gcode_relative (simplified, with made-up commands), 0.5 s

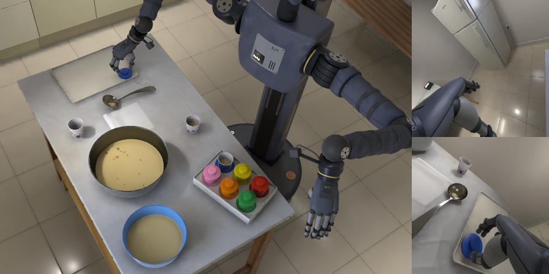R 331 -546 41, 1 0 -100, 94 -34 0, 41, tips 15 19 125, 24 75 125, 6 75 126, -10 40 66, -22 39 60. L 539 472 336, 0 0 -100, -85 -52 0, 96, tips 15 12 123, 21 -106 124, 4 -106 125, -13 -107 122, -28 -104 102. Base. Camera 1254 585 1522, -48 -34 -80, -66 75 8

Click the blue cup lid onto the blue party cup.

T1 G91 G1 X0.1 Y-0.2 Z-12.9 A0.0 B0.0 C0.0 S21.7
T1 M100 (thumb) 0.1 7.9 0.0
T1 M100 (index) -0.3 -6.2 0.0
T1 M100 (middle) 0.0 -9.3 0.0
